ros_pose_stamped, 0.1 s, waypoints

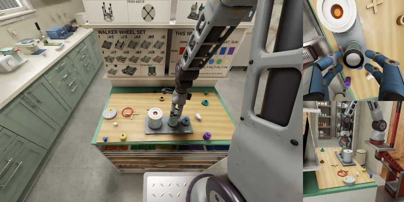R 597 54 160, -1 2 -100, 97 -26 -1, 55, tips 18 -36 147, 18 35 147, -18 36 147, -18 -35 147. Base. Head 0 47. Camera 206 190 657, 68 0 -73, 0 -100 0
pose: {position: {x: 0.5968, y: 0.0541, z: 0.1603}, orientation: {x: -0.793, y: -0.610, z: -0.001, w: 0.010}}
gripper: {position: 0.0550}
thumb: {thumb_x: 0.0182, thumb_y: -0.0359, thumb_z: 0.1468}
index: {index_x: 0.0184, index_y: 0.0351, index_z: 0.1469}
middle: {middle_x: -0.0184, middle_y: 0.0355, middle_z: 0.1468}
ring: {ring_x: -0.0184, ring_y: -0.0353, ring_z: 0.1465}
base: {forward: 0.0000, left: 0.0000, turn_left: 0.000}
head: {pan: 0.002, tilt: 0.822}

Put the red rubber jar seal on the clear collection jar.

pose: {position: {x: 0.5963, y: 0.0544, z: 0.1607}, orientation: {x: -0.793, y: -0.610, z: -0.001, w: 0.010}}
gripper: {position: 0.0593}
thumb: {thumb_x: 0.0182, thumb_y: -0.0371, thumb_z: 0.1468}
index: {index_x: 0.0184, index_y: 0.0371, index_z: 0.1470}
middle: {middle_x: -0.0184, middle_y: 0.0376, middle_z: 0.1469}
ring: {ring_x: -0.0184, ring_y: -0.0375, ring_z: 0.1464}
head: {pan: 0.001, tilt: 0.818}
